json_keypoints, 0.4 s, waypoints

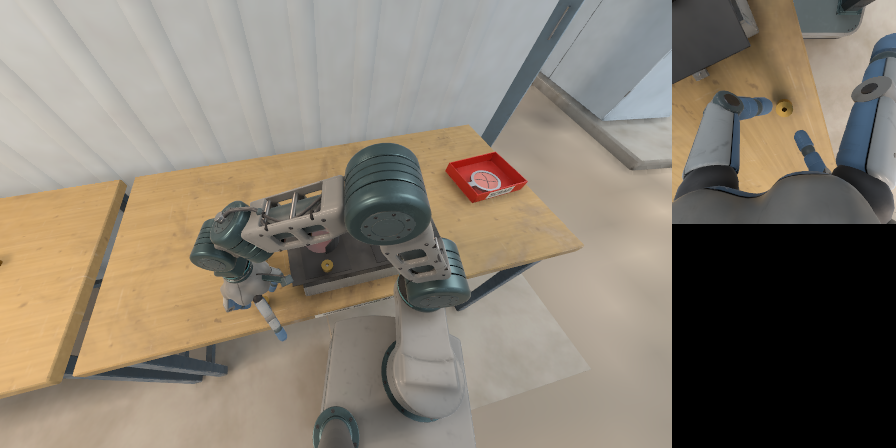R 185 395 70, 0 0 -100, -70 71 0, 50, tips 0 -34 157, 124 0 138, 0 35 158, -124 0 138. Base. Head 7 55. Camera 11 173 685, 56 7 -82, 13 -99 0
{"arm": {"points": [184.4, 395.2, 190.3, 209.2, 370.5, 70.3, 160.0, 420.1, 70.3], "thumb": [0.0, -34.1, 157.2], "index": [123.8, 0.0, 138.4], "middle": [0.0, 34.8, 157.7], "ring": [-124.0, 0.0, 138.0]}, "base": [0.0, 0.0, 0.000], "head": [0.131, 0.966]}

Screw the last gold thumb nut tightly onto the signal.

{"arm": {"points": [184.5, 395.1, 146.4, 209.3, 370.3, 26.5, 160.1, 420.1, 26.4], "thumb": [0.0, -34.7, 156.9], "index": [123.9, 0.0, 138.0], "middle": [0.0, 34.7, 157.8], "ring": [-124.1, 0.0, 137.7]}, "head": [0.129, 0.965]}
